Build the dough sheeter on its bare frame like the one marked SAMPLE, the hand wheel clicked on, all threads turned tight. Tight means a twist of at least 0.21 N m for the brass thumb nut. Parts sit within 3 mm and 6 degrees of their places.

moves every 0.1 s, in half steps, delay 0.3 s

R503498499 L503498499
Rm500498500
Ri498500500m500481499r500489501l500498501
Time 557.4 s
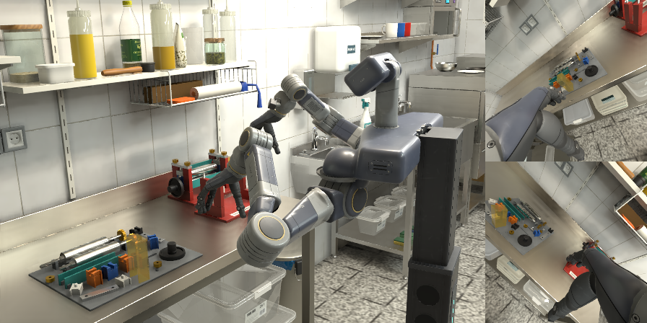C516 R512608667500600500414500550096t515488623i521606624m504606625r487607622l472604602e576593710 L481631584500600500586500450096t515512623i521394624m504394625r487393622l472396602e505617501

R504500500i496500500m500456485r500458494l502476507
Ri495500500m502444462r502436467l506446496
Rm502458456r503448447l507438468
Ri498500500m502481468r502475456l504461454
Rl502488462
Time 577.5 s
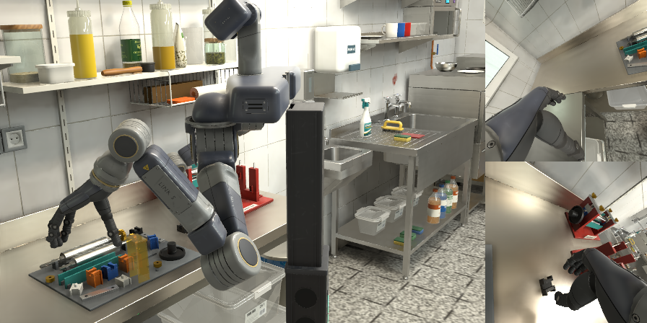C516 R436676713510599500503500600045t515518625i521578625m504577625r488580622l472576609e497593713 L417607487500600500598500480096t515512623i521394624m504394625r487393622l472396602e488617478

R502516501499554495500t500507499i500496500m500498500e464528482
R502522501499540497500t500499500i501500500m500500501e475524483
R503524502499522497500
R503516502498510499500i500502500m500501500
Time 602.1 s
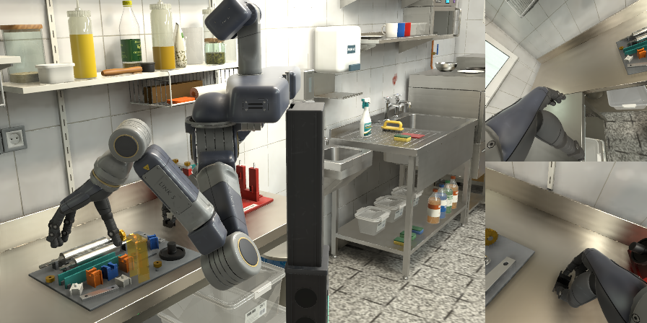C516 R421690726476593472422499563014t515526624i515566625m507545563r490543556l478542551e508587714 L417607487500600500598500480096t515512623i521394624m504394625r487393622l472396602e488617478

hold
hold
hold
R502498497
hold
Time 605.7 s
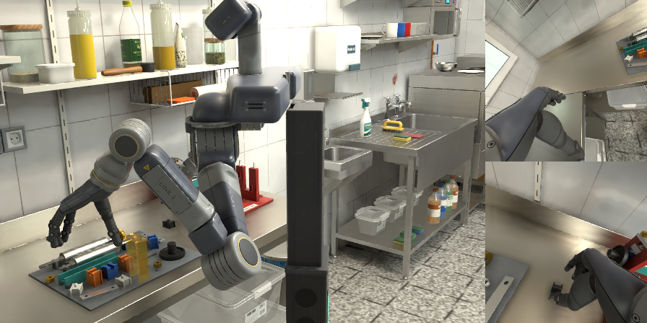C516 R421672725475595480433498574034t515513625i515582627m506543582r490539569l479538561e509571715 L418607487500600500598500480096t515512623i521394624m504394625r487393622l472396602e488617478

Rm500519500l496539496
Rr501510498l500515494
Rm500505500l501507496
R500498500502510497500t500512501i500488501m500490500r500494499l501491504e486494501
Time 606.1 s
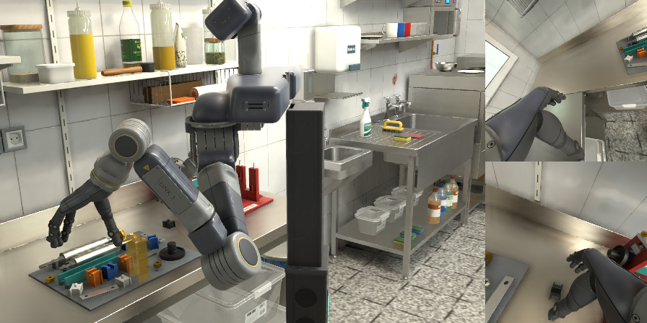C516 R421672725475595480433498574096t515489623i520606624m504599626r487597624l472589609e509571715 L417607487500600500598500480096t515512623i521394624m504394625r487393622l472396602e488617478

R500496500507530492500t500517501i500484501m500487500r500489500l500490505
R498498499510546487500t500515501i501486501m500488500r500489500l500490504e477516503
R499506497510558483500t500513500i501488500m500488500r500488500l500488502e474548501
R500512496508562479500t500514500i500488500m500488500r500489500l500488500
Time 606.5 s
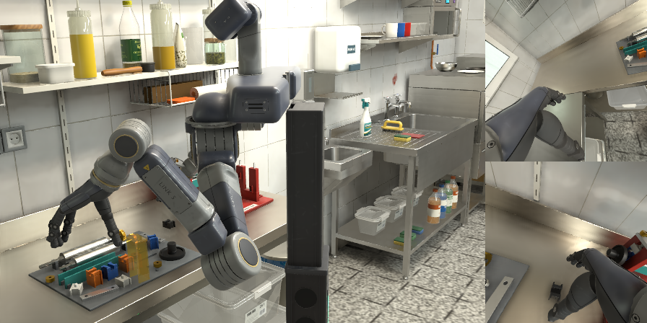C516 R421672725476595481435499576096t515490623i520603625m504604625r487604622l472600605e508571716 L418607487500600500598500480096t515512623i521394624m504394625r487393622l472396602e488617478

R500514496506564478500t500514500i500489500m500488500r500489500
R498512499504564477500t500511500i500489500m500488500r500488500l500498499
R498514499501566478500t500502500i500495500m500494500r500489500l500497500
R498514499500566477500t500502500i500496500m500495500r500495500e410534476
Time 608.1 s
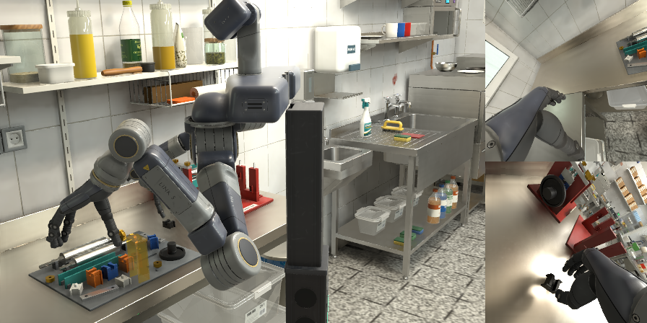C516 R421683725515598490564498576038t515521624i521573625m504573625r488574622l473576609e465597702 L418607487500600500598500480096t515512623i521394624m504394625r487393622l472396602e488617478

R502500501
R502500501
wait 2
R503500499
R501506498
R501510498
R502510497
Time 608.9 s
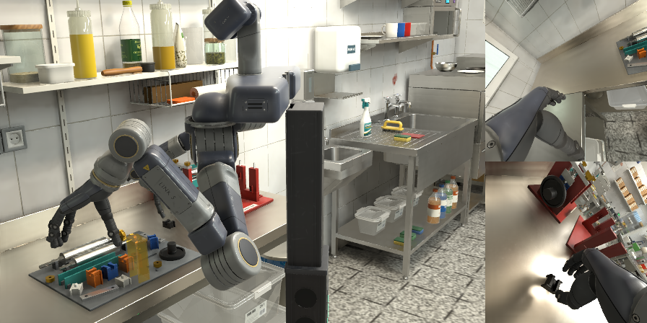C516 R421683726514598490564498577038t515521624i521573625m504573625r488574622l473576609e465597702 L417607487500600500598500480096t515512623i521394624m504394625r487393622l472396602e488617478

R502510497
R501510498
R501510498
R501510498
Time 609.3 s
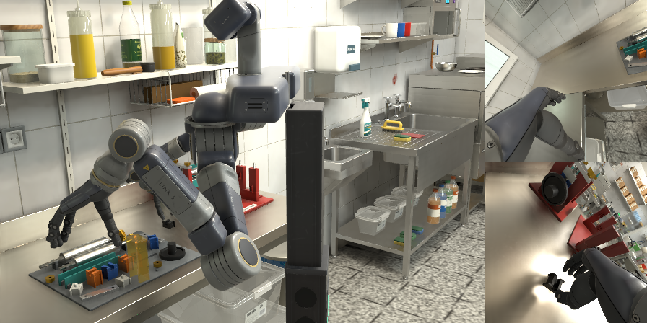C516 R421685725514598490564498577038t515521624i521573625m504573625r488574622l473576609e464598702 L417607487500600500598500480096t515512623i521394624m504394625r487393622l472396602e488617478

R503510499
R503510499
R502510501
R502510501
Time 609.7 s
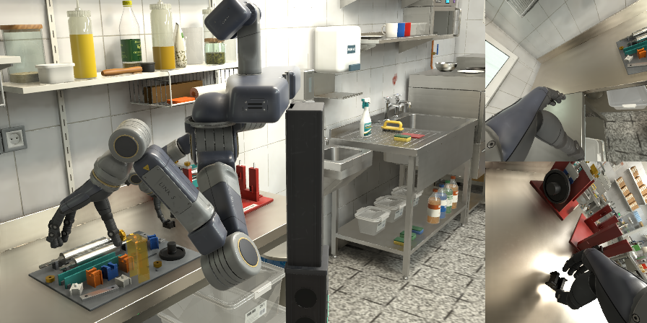C516 R421688725514598490564498577038t515521624i521573625m504573625r488574622l473576609e464600700 L417607487500600500598500480096t515512623i521394624m504394625r487393622l472396602e488617478

R503510499
R503510499
R503510499
R503510499
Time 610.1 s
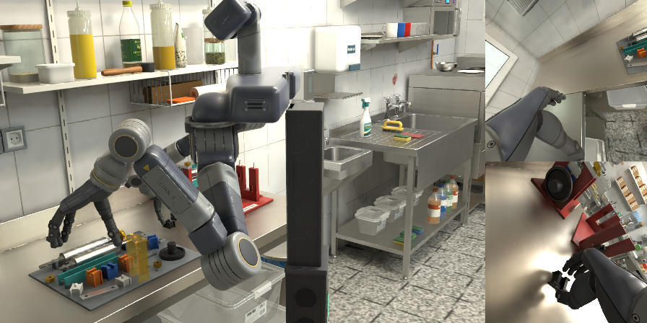C516 R421690725514598490564498577038t515521624i521573625m504573625r488574622l473576609e463601699 L417607487500600500598500480096t515512623i521394624m504394625r487393622l472396602e488617478

R502510501
R502508501e491500495
hold
hold
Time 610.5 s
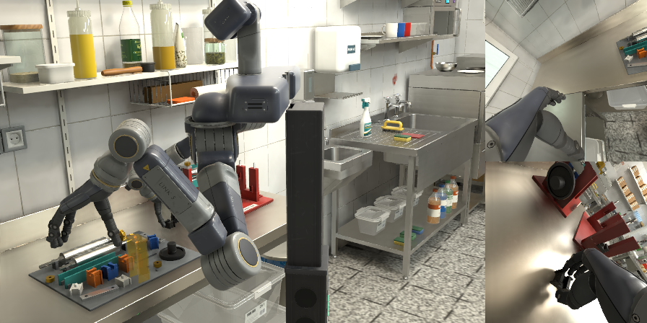C516 R421693725514598490564498577038t515521624i521573625m504573625r488574622l473576609e463603698 L417607487500600500598500480096t515512623i521394624m504394625r487393622l472396602e488617478

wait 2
Rt502509500i500492501m500490500
hold
Rt501508500i500490500m500490500
Rt500506500i500493499m500492499
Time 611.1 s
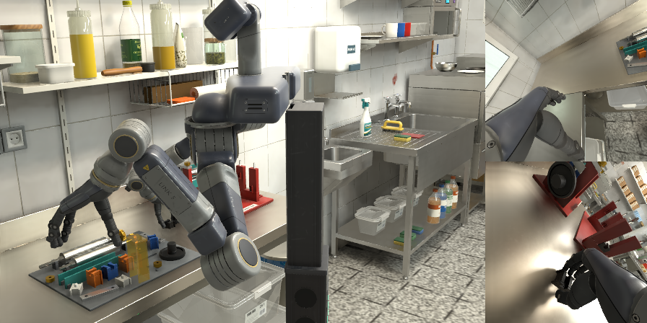C516 R421694725514598490564498577038t515521624i521573625m504573625r488574622l473576609e462602698 L417607487500600500598500480096t515512623i521394624m504394625r487393622l472396602e488617478

Rt500510499i500490498m500489498
Rt501515497m500488497
Rt501520495m501487496
Rt502523494m501487494
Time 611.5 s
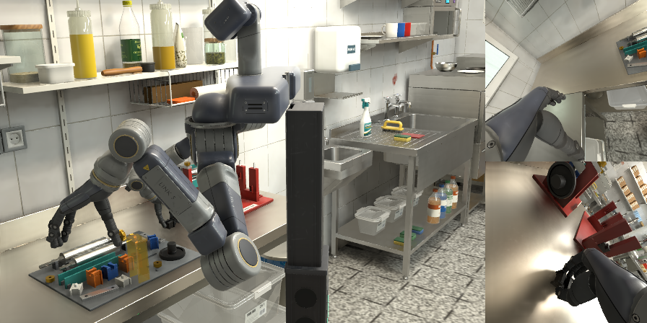C516 R421694725514598490564498577026t516525625i521566626m504565626r488574622l473576609e462602698 L417607487500600500598500480096t515512623i521394624m504394625r487393622l472396602e488617478

Rt501524493
hold
hold
R503474499
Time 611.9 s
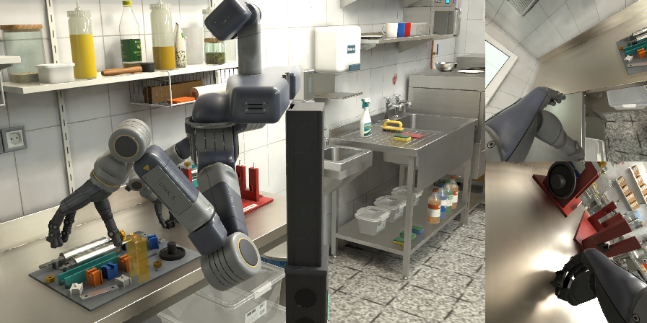C516 R421693725514598490564498577024t517525626i522565626m504563627r488574622l473576609e462602698 L418607487500600500598500480096t515512623i521394624m504394625r487393622l472396602e488617478

R504444498
R515420497
R528408491e542444543
R541402494500498500500e547438543
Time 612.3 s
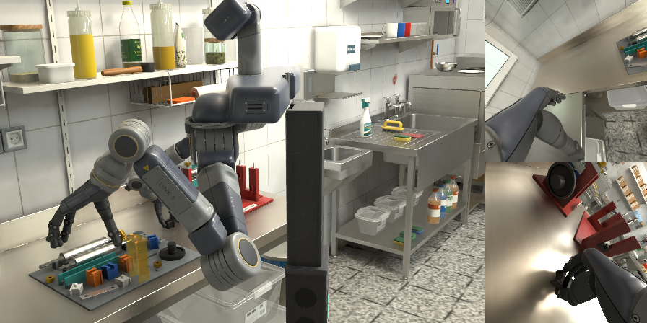C516 R421692725514598490564499577024t517526625i522565626m504563626r488574622l473576609e462601699 L417607487500600500598500480096t515512623i521394624m504394625r487393622l472396602e488617478

R549404499e556440539
R558410508e563446534
R563416516e571446530
R571426525e572450523
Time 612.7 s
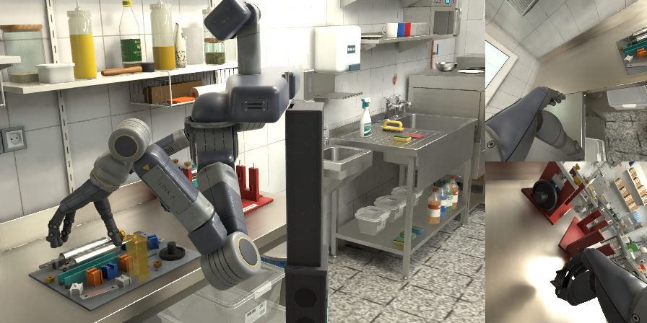C516 R426673724514599491564498577024t517526625i522565626m504563626r488574622l473576609e472590708 L417607487500600500598500480096t515512623i521394624m504394625r487393622l472396602e488617478

R576432533498498499500e578454517
R579440539e582454511 Le502498501
R581448545500498500500e583456504
R583456548e584462498
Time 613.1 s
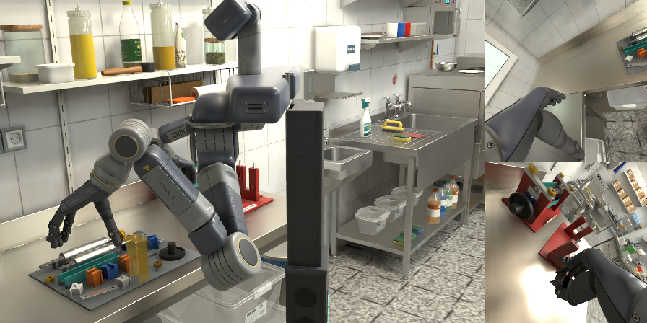C516 R439655727514599491563498577024t517526625i522565626m504563626r488574622l473576609e487578715 L417607487500600500598500480096t515512623i521394624m504394625r487393622l472396602e488617478

R583462553500498500500e576466493
R581468559e576470489
R582474562e569474485
R583480564500498500500e564476482
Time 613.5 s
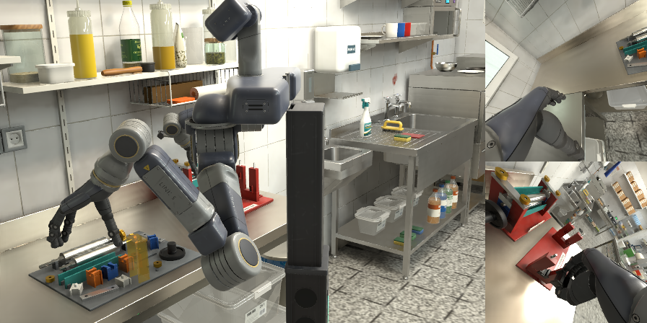C516 R456644736514599491562498578024t517526625i522565626m504563626r488574622l473576609e506569716 L418607487500600500598500480096t515512623i521394624m504394625r487393622l472396602e488617477

R582486566
R578490569
R577496570500498500500
R573502573e529504489
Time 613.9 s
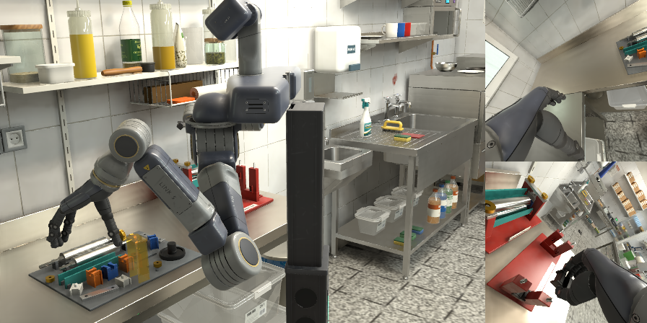C516 R474638749514598490561499579024t517526625i522565626m504563626r488574622l473576609e522563712 L418607487500600500598500480096t515512623i521394624m504394625r487393622l472396602e488617477

R570506578e517506494
R561514582e504516500
R553522584503498499500e492524507
R532534581
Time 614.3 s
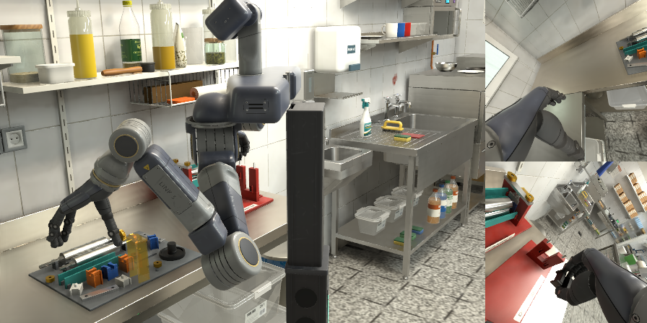C516 R491638765514598490560499580024t517526625i522565626m504563626r488574622l473576609e531563709 L418607487500600500598500480096t515512623i521394624m504394625r487393622l472396602e488617477

R512540572
R494542545
R490536522
R493520505
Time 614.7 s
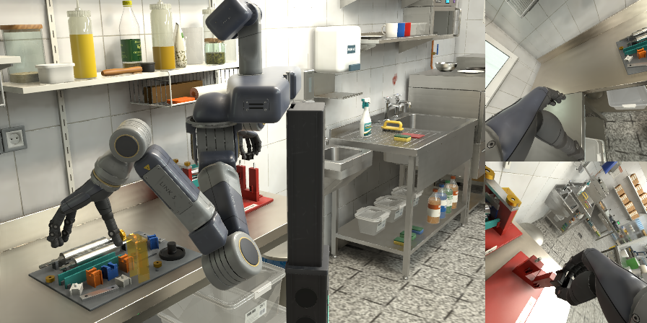C516 R502643783515598490560499580024t517526625i522565626m504563626r488574622l473576609e529568710 L418607487500600500598500480096t515512623i521394624m504394625r487393622l472396602e488617477

hold
hold
R500496496500500500500
hold
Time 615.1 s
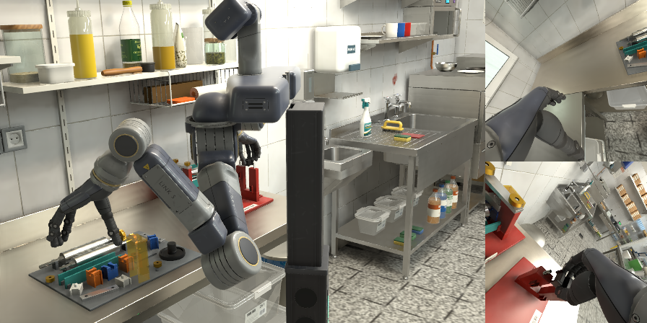C516 R501651790515598490559499580024t517526625i522565626m504563626r488574622l473576609e523575713 L417607488500600500598500480096t515512623i521394624m504394625r487393622l472396602e488617477

R498498499500496500500
R496500495498488499500
R497502494497488501500
R499504497
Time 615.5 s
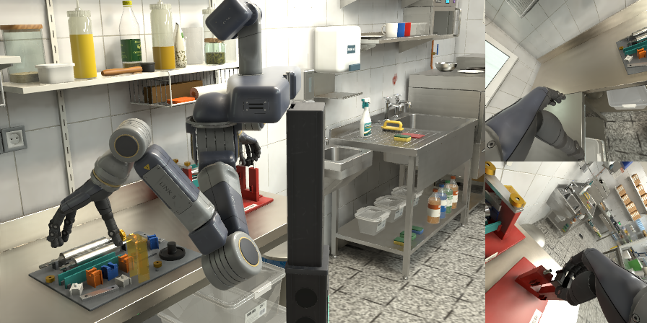C516 R501650790515598491559499580024t517526625i522565626m504563626r488574622l473576609e523575713 L418607487500600500598500480096t515512623i521394624m504394625r487393622l472396602e488617477

R501506498500498500500
R501508498
R501508498
R501508498
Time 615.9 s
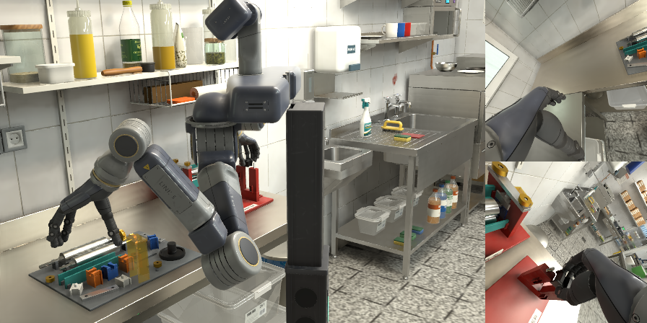C516 R500651790516598490554500584024t517526625i522565626m504563626r488574622l473576609e524575712 L418607488500600500598500480096t515512623i521394624m504394625r487393622l472396602e488617477

R499510497
hold
hold
hold
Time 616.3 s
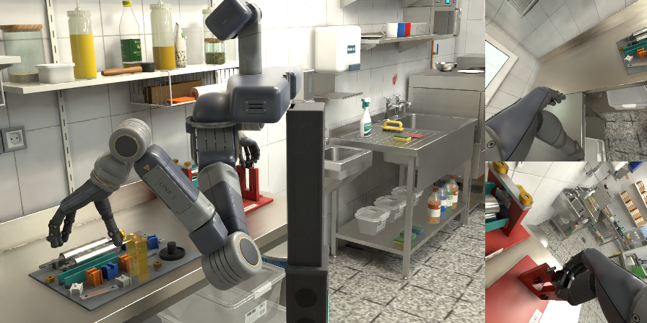C516 R501653790516598491554499584024t517526625i522565626m504563626r488574622l473576609e524576712 L418607487500600500598500480096t515512623i521394624m504394625r487393622l472396602e488617477

hold
R498516499e492504502
R500536500501498503500e492514502
R498548499501496503500
